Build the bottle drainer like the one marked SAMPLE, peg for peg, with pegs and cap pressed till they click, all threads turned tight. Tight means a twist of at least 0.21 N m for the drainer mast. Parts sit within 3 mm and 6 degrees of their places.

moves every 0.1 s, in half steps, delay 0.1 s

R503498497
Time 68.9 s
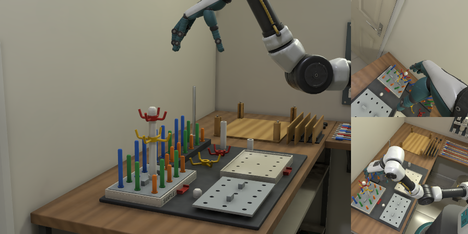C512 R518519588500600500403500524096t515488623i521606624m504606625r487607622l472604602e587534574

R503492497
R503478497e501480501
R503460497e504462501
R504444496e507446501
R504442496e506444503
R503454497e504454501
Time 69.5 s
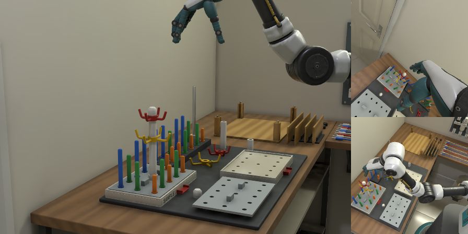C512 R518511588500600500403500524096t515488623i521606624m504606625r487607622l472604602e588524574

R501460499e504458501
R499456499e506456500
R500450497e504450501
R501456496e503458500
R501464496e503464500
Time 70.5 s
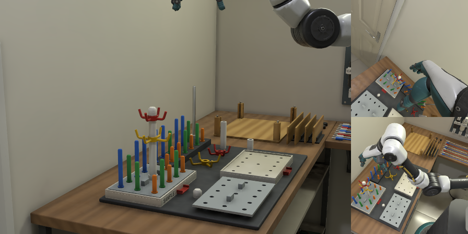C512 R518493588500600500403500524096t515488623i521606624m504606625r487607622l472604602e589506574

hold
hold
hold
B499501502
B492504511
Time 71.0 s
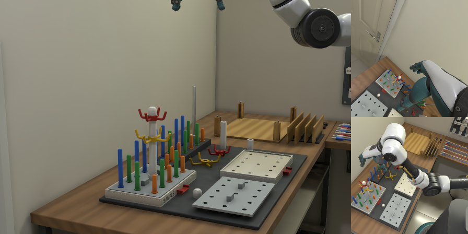C512 R518493588500600500403500524096t515488623i521606624m504606625r487607622l472604602e589506574

B481510527
B468516543
B460521555
B455523561
B456522560
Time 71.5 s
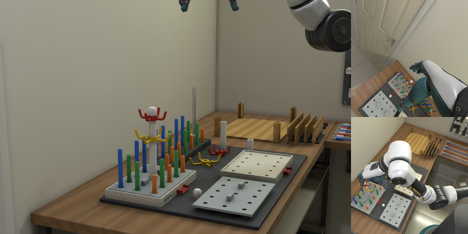C512 R526493556500600500400500510096t515488623i521606624m504606625r487607622l472604602e597506556

B463519551
B474514537
B486507521
hold
hold
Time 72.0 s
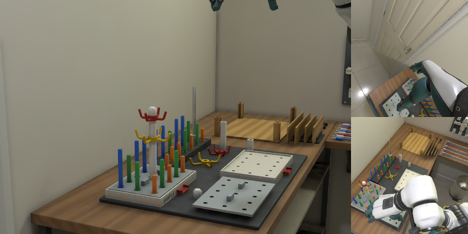C512 R539493526500600500400500496096t515488623i521606624m504606625r487607622l472604602e610506534

hold
hold
hold
hold
hold
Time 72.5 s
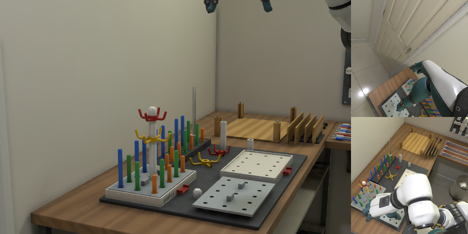C512 R537493527500600500400500496096t515488623i521606624m504606625r487607622l472604602e609506533

hold
hold
hold
R504500498t500501500i500499500m500499500r500499500l500499500
R507512507499502501500t500512501i500488501m500488500r500488500l500491505
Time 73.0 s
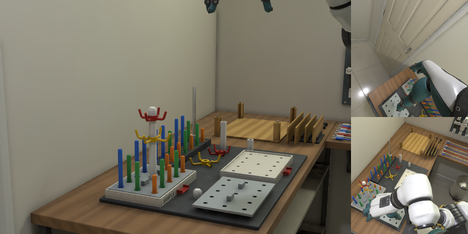C512 R537493527500600500400500496096t515488623i521605624m504606625r487606622l472604602e609506534

R510530518499504501500t500511501i500487501l500492504
R511556535496508502500t500514501i500487501m500488500r500489500
R511576546494510503500t500513500i500488500m500488500r500488500l501490504
R513590556493512504500t500513500i500489500m500488500r500488500l500487502
R516594559493510504500t500512500i500490500m500488500r500488500l500487501
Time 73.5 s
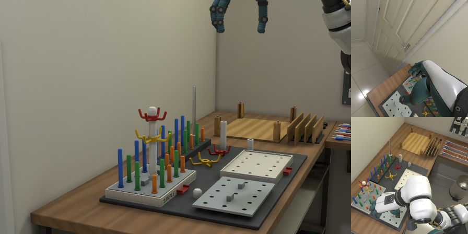C512 R539506535498600496400498502066t515507625i521586626m504588625r488589622l473590609e610519535

R517594560493510504500t500511500i500489500m500488500r500488500l500490500
R516592559492510506500t500510500i500488500m500488500r500488500l500490499
R514592560492510506500t500509500i500494500m500489500r500489500l500496500
R514592558492508506500t500502500i500494500m500495500r500495500l500496500
R514594560495508506500t500503500m500497500r500497500l500497500
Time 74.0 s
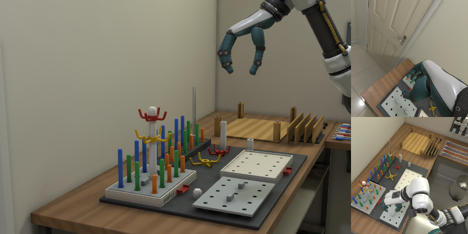C512 R542533552492599489401493511033t515522625i521571626m504570625r488570622l473574609e617548544

R514594560495510506500t500503499i500496499
R514592560496510504500t501519495i500490497m500494498
R516592559494510503500t500506499i500496499m500498499
R516592559494512503500t501515496i500493498m500495498
R514592560496512504500t499491503i500506502m500503501
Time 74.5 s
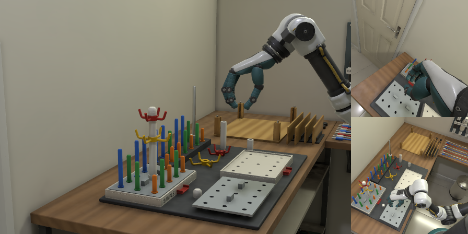C512 R544555566488598485402491519016t516533622i521563624m504566624r488569622l473571609e626564555

R514590560497512506500
R516590559496512504500
R516592559496512504500i500502500
R514594558497514503500
R514594555499514504500
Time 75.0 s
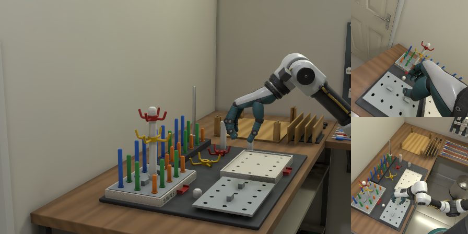C512 R548581583482597483406488531028t514525625i521568625m504568625r488569622l473571609e646580574

R513594553499512504500
R513592548499510504500
R511586541497510503500
R509570525499508501500
R505550513
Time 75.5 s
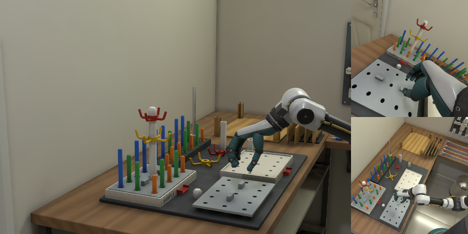C512 R550604594478596483409487540028t514525625i521568625m504569625r488569622l473571609e659584583

R501524501
R501508499
hold
hold
hold
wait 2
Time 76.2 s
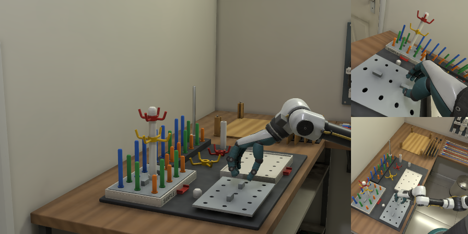C512 R550607595478596483409486540028t514525625i521568625m504569625r488569622l473571609e660585583

R501494496
R503492494
hold
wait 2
R500512500500502500500
R500524500
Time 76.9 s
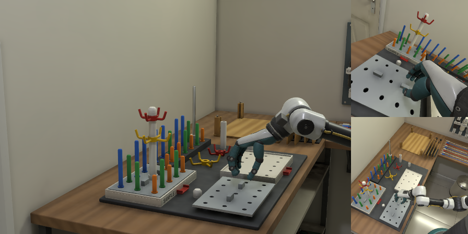C512 R550607594478596483409486540028t514525625i521568625m504569625r488569622l473571609e660585583

R500532500
R501524499
R501514499
hold
hold
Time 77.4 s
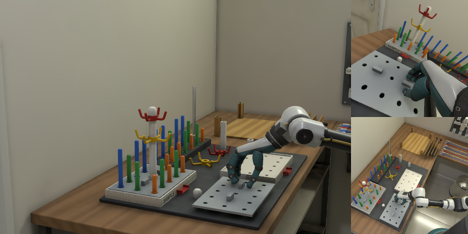C512 R550613595478596483410486541028t515525625i521568625m504569625r488569622l473571609e661585582

hold
Rt501500499
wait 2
Rt500499500
hold
Rt499502501i500495500m500495500r500495500l500495500
hold
Rt499503500i500495500m500495500r500494500l500495500
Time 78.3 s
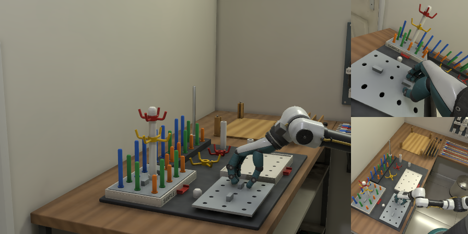C512 R550613595478596483410486541025t515527624i521566625m504566625r488567622l472569609e661585582

Rt500504500i500495500m500495500r500494500l500495500
Rt500504500i500495500m500495500r500495500l500495500
Rt500504500i500499500m500495500r500494500l500495500
Rt500504500i500501500m500501500r500494500l500495500
Rt499504500r500494500l500495500
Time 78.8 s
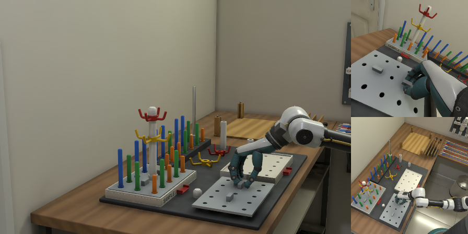C512 R550613595478596483410486541014t516532624i521560626m504560625r488559622l472561609e661585582

Rt499504500r500494500l500495500
Rt500501500i500499500m500499500r500498500
Rt501507498i500495499m500497499r500502500l500501500
Rt501514495i500491497m500495498
Rt502519493i499490497m500495498
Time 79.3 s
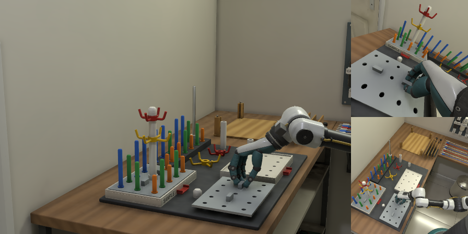C512 R550613595478596484410486541011t515535624i521561625m504561625r488553622l472556609e661585582

Rt501514495i499492497r500501500
R500488497t501511497i499493498r500499500l500499500
R500468497
R503456503t501511496r500501500
R507460513500498503500t502513495i500492497
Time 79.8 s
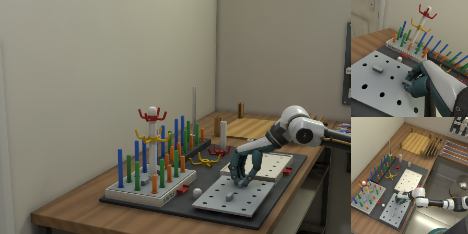C512 R550610595478596484410486541008t515537624i521560625m504560625r488553621l472557609e660585583

R515470534499500501500t501512496
R524474559496502502500t501513495i500491497
R533474581494506503500t502515494m500495498
R542476595494508503500t502517493i499490496
R547476602493506504500m501494498
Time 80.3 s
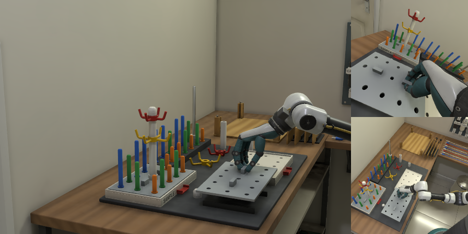C512 R555604608476595482411486543008t515537624i521560625m504560625r488554621l472557609e668581602

R547478605489500506500t502517494i499489496r500500501l500499500
R548486606489496506500m501493498
R547494608490494505500
R545502606492494503500
R543504606494494503500
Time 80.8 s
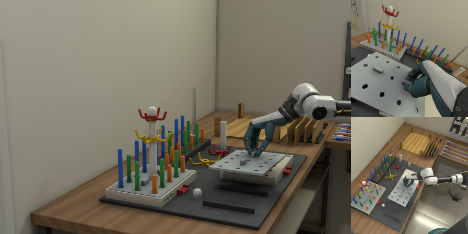C512 R566602635473593474411486543007t515537624i520560625m504559625r488553621l472556609e683556634

R538506602494496503500
R534506590
R526506569497502503500
R518508542499504501500
R509506520
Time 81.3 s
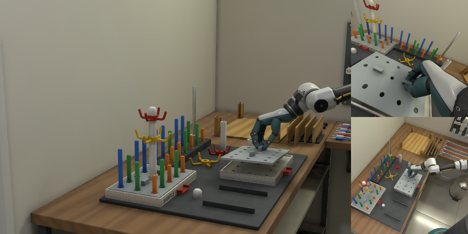C512 R574604657472591470410486542007t515537624i520559625m504559626r488553621l472556609e685540644

R504500504
hold
hold
hold
hold
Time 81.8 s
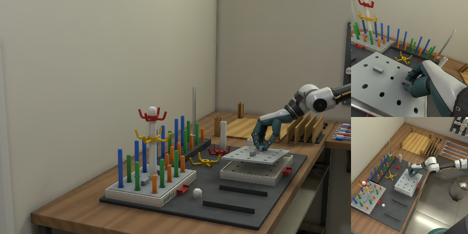C512 R575605659472591470411486543007t515537624i520560625m504559626r488553621l472556609e685540644

hold
hold
R501496493
hold
hold
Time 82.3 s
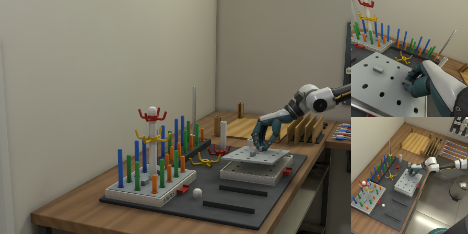C512 R575606659472591470411486543007t515537624i520559625m504559626r488553621l472556609e685540643

hold
R503504497499498504500
R503514500499498507500
R504516501
R503512503
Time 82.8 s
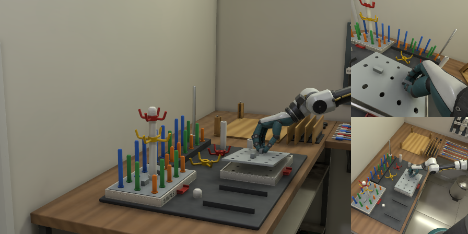C512 R575608659469590469411484542007t515537624i520559625m504559626r488553621l472556609e685543642

R506504505
R507500507
R506496508501500499500
R504498504506498497500
R503500497510498495500
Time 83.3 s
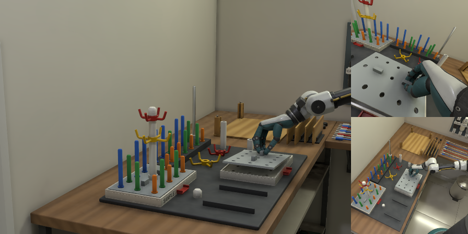C512 R576610662470590470411484542007t515537624i520559625m505559625r488553621l472556609e685543642

R501502493513500495500
R500502492511502494500i500489496m500493496r499502501
R500500492510502495500
R498498490508500497500
R498498490
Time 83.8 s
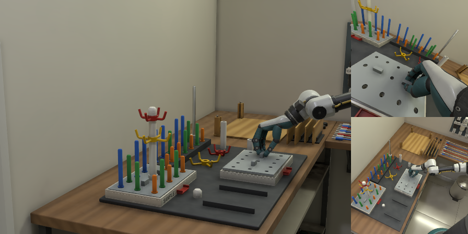C512 R576611661474594479410484540007t515537624i521559625m504559625r487553621l472556609e685548640

hold
R500496494500500500500
hold
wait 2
R501494499
hold
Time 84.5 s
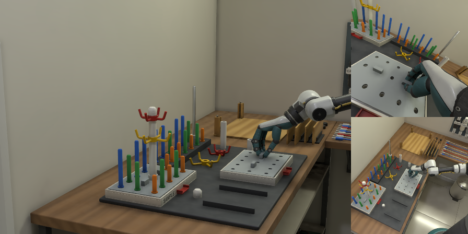C512 R575612660474595480410484540007t515537624i521559625m504559625r487553621l472556609e685549639

hold
hold
hold
hold
hold
R501496499
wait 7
R503494494
hold
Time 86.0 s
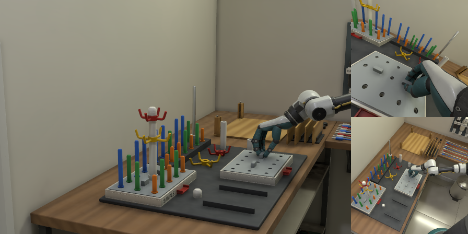C512 R575612661474595480410484540007t515537624i521559625m504559625r487553621l472556609e685549639

hold
R503496497
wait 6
Rt501517494i500490497r500501500
hold
hold
hold
Rt500509497i500495498m500497498
Rt500500499i499500500m500499500r500499500
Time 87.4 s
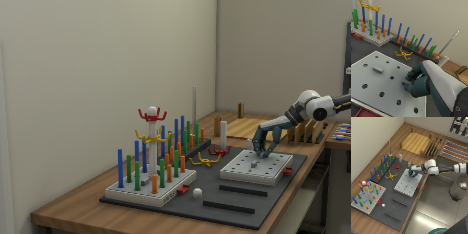C512 R576612660474595480410484540007t515537624i522559626m504559625r488554621l472556609e685548640

Rt500498500i500502500m500502500r500502500l500502500
Rt500496500i500504500m500504500r500505500l500505500
Rt500492500i500507500m500508500r500513500l500511500
Rt500492500i500505500m500506500l500510500
Rt500495500m500503500l500508500
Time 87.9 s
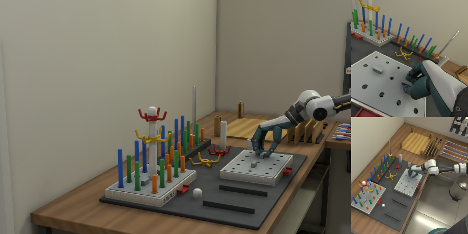C512 R576611660474594480410484540020t515531624i521565626m504565625r487562621l472563609e685548640

hold
R501486499501500499500l501502500
R501470501503500497500
R500448511507498493500
R499430527512496487500
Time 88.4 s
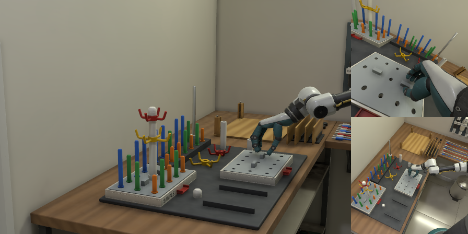C512 R576607662476595482409485539025t515527624i521567626m504567625r487566621l473569609e685542643

R497420538516494483500
R496420543518494478500
R497432535515494481500
R498448526512496487500
R500468514507498493500
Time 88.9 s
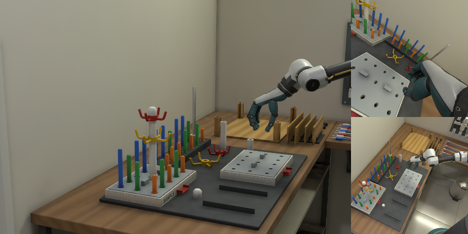C512 R575591671490599493406493534025t515527624i521567626m504567625r487566621l473569609e680527648

R503484506
hold
hold
hold
hold
B502495500
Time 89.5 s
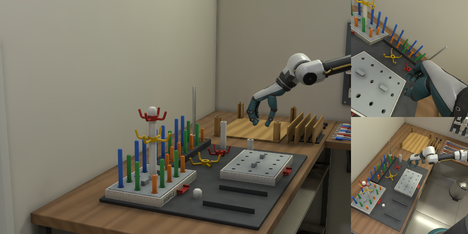C512 R575589673492600495406495533025t515527624i521567626m504567625r487566621l473569609e679524648

B505485499
B509474498
B513464497
B516457497
B517452497
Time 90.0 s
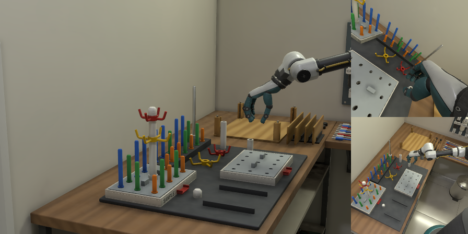C512 R571589688492600495406494534025t515527624i521567626m504567625r487566621l473569609e674525663

B518448496
B519447496
B519449496
B517453497
B514459497
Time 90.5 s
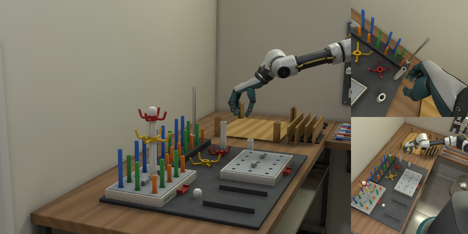C512 R562589715492600495406495535025t515527624i521567626m504567625r487566621l473569609e667524685

B512466498
B509475498
B505487499
hold
hold
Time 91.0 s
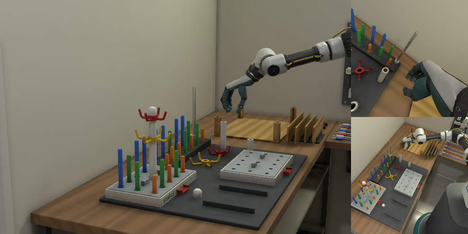C512 R558590729492600495407495536025t515527624i521567626m504567625r487566621l473569609e662524701

R508490491
hold
hold
hold
hold
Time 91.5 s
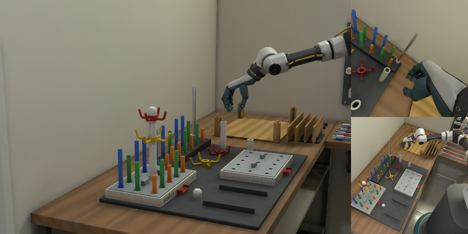C512 R559589728492600495407495535025t515527624i521567626m504567625r487566621l473569609e662524701

hold
hold
hold
hold
Rt500499500i500501500
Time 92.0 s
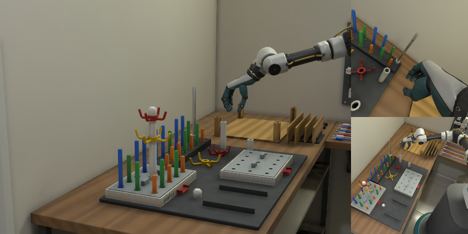C512 R558589728492600495407495535025t515527624i521567626m504567625r487566621l473569609e662524701

Rt500492502i500510502m500505501r500497499l500499500
Rt500478502i501524502m500518502r501483487l502488496
Rt500468500i502532500m501531502r502475469l505475482
Rt500469497i502528497m502533499r502478454l506472464
Rr502491460l505483459
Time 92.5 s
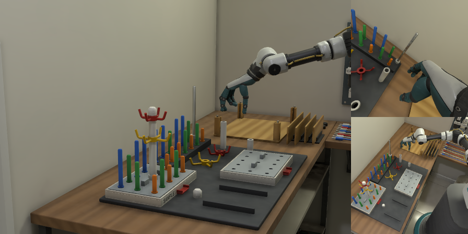C512 R558589728492600495407495536086t515497625i523599626m505596627r489541590l478544590e662524701

Rr501499478
hold
Ri500501500r500500498
Rm500501500l500500498
hold
R501496496t500508501i500496501m500495500l500501497
R491494483t500517502i500487501m500488500
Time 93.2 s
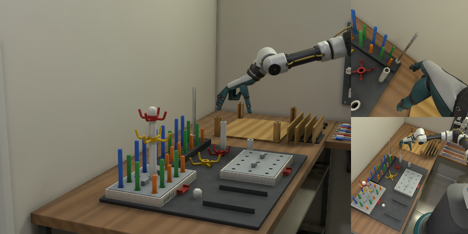C512 R559589728492600495407495535096t515488623i523605625m506606625r490540567l479538562e662524701

R478490468500498500500m500488500
R457486446501496499500t500512500m500488500
R439484431503494500500t500510500i500493499m500488500
R426482419503494500500t500511500i500490500m500488500
R418480415503494500500t500512500i500489500m500488500
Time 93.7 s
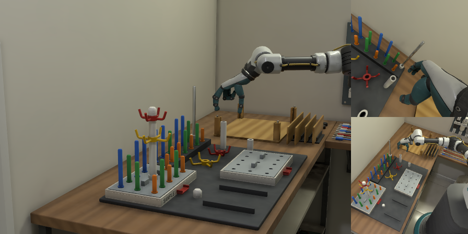C512 R549587717492600496406494533064t515509625i523588626m506587625r490540567l479539560e652548691

R413478420504498498500t500510500i500489500m500488500
R407480426504500498500t500509500i500489500m500488500
R407486426504502498500t500508500i500488500m500493500
R409492425504500498500t500503500i500494500m500495500
R413496420504498498500t500504500i500495500m500496500
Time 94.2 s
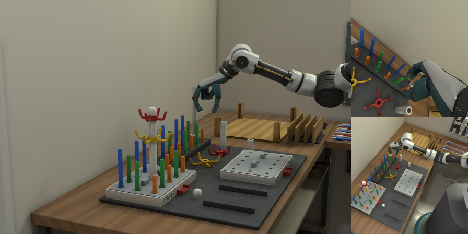C512 R529583700494600498405495532034t515523625i523572626m506571625r490540567l479539560e628561671

R419496417506494500500t500505499i500497499m500496499r500501499
R420498413504494501500t500502500i500498500m500498500
R424498414503494500500
R427500414501494501500t500499500
R431500418501494501500
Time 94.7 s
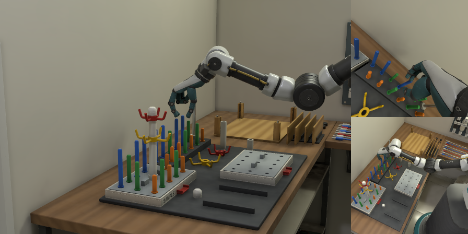C512 R508583679495600500404495528026t515527625i523567626m506567625r490540566l479539560e606558648

R444502434
R459502450501498501500
R478512471
R493522487
R503530497
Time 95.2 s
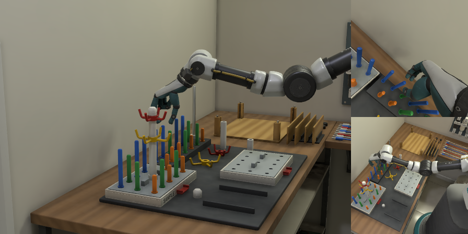C512 R494585664495600501403495524026t515527624i523567626m506567625r490540566l479539560e596550635

R504532498
R504522498
R503508497
hold
hold
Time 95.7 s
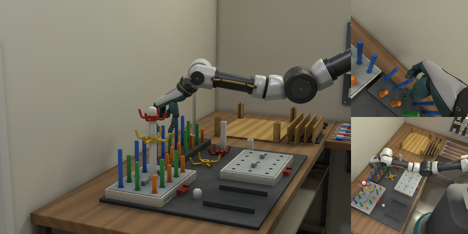C512 R494592664495600501403494524026t515526624i523567626m506567625r490540566l479539560e597551635

hold
hold
hold
R504496501
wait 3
Rt500505500i500494500m500495500
hold
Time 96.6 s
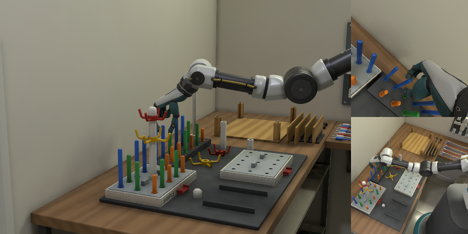C512 R495592665494600501403494524026t515527624i523567626m506567625r490540566l479539560e597551635

Rt500505500i500493500m500495500
Rt500504500i500493500m500495500
Rt500504500m500495500
Rt500504500m500495500
Rt500505500i500498499
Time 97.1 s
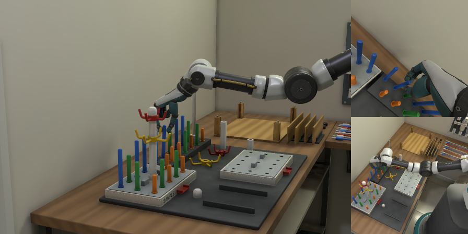C512 R495592665494600501403494524009t515534625i524557626m506558626r490540566l479539560e597551635

Rt500503499i500496499m500499499
Rt501507498i499494498m500498498r500500497l500500498
Rt501506498
R503486497t502508498i499493498m500497499l501500497
R503470497t502509497i499492497m500497499r500500497
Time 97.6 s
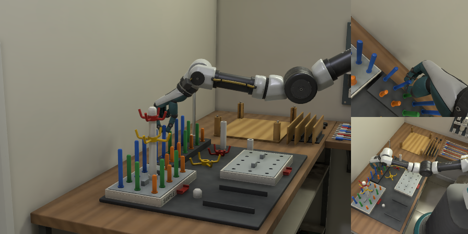C512 R495592665495600501403494525005t514536624i524556626m506555624r490540563l479539558e597551635

R503458497t502510497m500496499l501501497
R504462498t502511496i498491497r500500497
R514470494501498499500r499500497l500500498
R529474486501494499500l500500498
R552474475500490500500t503510497r500501497l500500498
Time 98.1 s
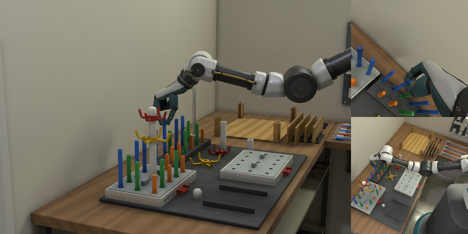C512 R495585665495600501403494524003t514537624i525555626m506554624r490540560l479540554e597551635

R570470464500488500500
R581466453499488499500t504513496i497490496m500496498l500501498
R585462443499488499500t504514495r499501499
R584466434499486499500t504513496r499501499
R587476431500484497500t504512496r499501499l500501499
